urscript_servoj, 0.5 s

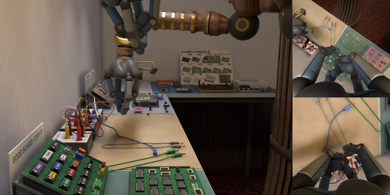R joints 24 94 -94 111 89 -83 69, 594 35 135, 6 2 -100, 95 32 7, 0, tips 0 21 148, 20 0 179, 0 -25 105, -19 0 179. L joints 74 111 -81 104 134 -95 20, 543 365 363, -23 -30 -93, -95 26 15, 0, tips 0 -20 150, 20 0 179, 0 24 107, -20 0 179. Torso joints 299. Base. Camera 581 1174 383, -6 -98 -18, -100 6 0
servoj([0.4132, 1.6453, -1.6442, 1.9312, 1.5468, -1.4461, 1.1988]) # right
rq_move(255) # right
set_thumb([0.000, 0.021, 0.148]) # right
set_index([0.020, 0.000, 0.179]) # right
set_middle([0.000, -0.025, 0.105]) # right
set_ring([-0.019, 0.000, 0.179]) # right
servoj([1.2990, 1.9332, -1.4165, 1.8153, 2.3397, -1.6548, 0.3428]) # left
rq_move(255) # left
set_thumb([0.000, -0.020, 0.150]) # left
set_index([0.020, 0.000, 0.179]) # left
set_middle([0.000, 0.024, 0.107]) # left
set_ring([-0.020, 0.000, 0.179]) # left
set_torso([0.299])
set_base([0.000, 0.000, 0.0000])

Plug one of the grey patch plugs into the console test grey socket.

servoj([0.3684, 1.5795, -1.6548, 1.8272, 1.7835, -1.5415, 1.3149]) # right
set_thumb([0.000, 0.026, 0.141]) # right
set_index([0.019, 0.001, 0.178]) # right
set_middle([0.000, -0.026, 0.113]) # right
set_ring([-0.020, 0.000, 0.179]) # right
servoj([1.2995, 1.9321, -1.4174, 1.8169, 2.3384, -1.6532, 0.3430]) # left
set_thumb([0.000, -0.026, 0.141]) # left
set_index([0.020, 0.000, 0.178]) # left
set_middle([0.000, 0.025, 0.114]) # left
set_torso([0.300])
set_base([0.000, 0.000, 0.0007])
